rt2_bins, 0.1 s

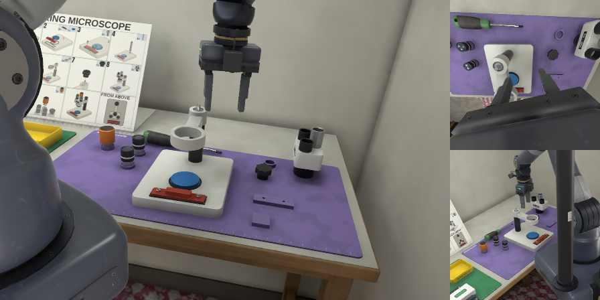R 536 29 947, 0 0 -100, 68 -74 0, 58. Base. Camera -58 -331 1177, 78 46 -43, 54 -84 9

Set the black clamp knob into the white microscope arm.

0 139 113 118 128 129 150 122 128 128 128
